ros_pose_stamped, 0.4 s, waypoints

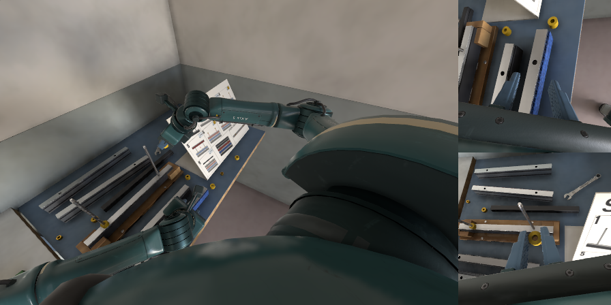R 540 -164 236, 57 37 -74, 55 -84 0, 20. L 373 -127 73, 54 -35 -77, -84 -27 -47, 46. Base. Camera 90 -54 605, 53 -46 -71, -66 -75 0
right_pose: {position: {x: 0.5397, y: -0.1636, z: 0.2359}, orientation: {x: -0.894, y: -0.266, z: -0.347, w: 0.101}}
right_gripper: {position: 0.0198}
left_pose: {position: {x: 0.3733, y: -0.1268, z: 0.0732}, orientation: {x: -0.720, y: 0.604, z: -0.339, w: 0.040}}
left_gripper: {position: 0.0457}
base: {forward: 0.0000, left: 0.0000, turn_left: 0.000}

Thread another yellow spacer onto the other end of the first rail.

right_pose: {position: {x: 0.5828, y: -0.1144, z: 0.2444}, orientation: {x: -0.891, y: -0.274, z: -0.346, w: 0.104}}
right_gripper: {position: 0.0139}
left_pose: {position: {x: 0.3734, y: -0.1268, z: 0.0731}, orientation: {x: -0.720, y: 0.604, z: -0.339, w: 0.040}}
